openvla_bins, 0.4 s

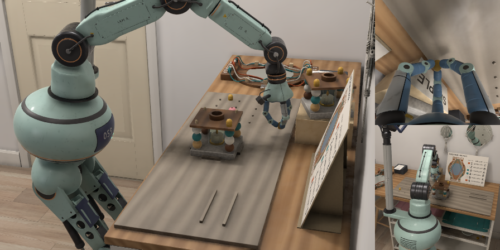R 307 -6 1902, 13 91 40, -23 -37 90, 13, tips 0 -15 145, 12 6 145, -13 8 145. Base. Camera 1640, -3 -91 -42

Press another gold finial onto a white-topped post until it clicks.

78 88 96 129 127 131 17 128 130 126 125 127 125 131 126 124 128 128 128
